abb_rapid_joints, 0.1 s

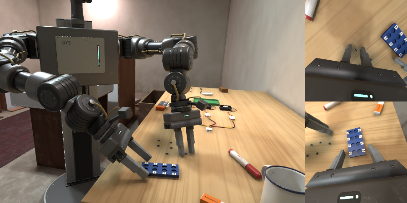R joints 79 7 -89 55 -35 3 -104, 730 67 19, 39 66 -64, 87 -50 0, 70. L joints 93 22 -102 70 -67 -8 138, 701 220 15, 34 0 -94, 0 -100 0, 26. Torso joints 620. Camera 1177 -136 325, -87 43 -26, 43 90 3
T_ROB_R: MoveAbsJ [79.1,6.7,-89.1,55.5,-34.7,3.2,-104.3], vmax, fine, tool0;
T_ROB_R: g_MoveTo 70.0;
T_ROB_L: MoveAbsJ [93.3,22.0,-102.3,69.9,-67.2,-8.4,137.9], vmax, fine, tool0;
T_ROB_L: g_MoveTo 25.9;
Set_torso [619.6];

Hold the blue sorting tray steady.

T_ROB_R: MoveAbsJ [79.3,6.3,-89.2,54.6,-35.2,3.8,-104.1], vmax, fine, tool0;
T_ROB_R: g_MoveTo 45.0;
T_ROB_L: MoveAbsJ [93.1,22.2,-102.2,69.4,-66.6,-8.2,137.3], vmax, fine, tool0;
T_ROB_L: g_MoveTo 8.8;
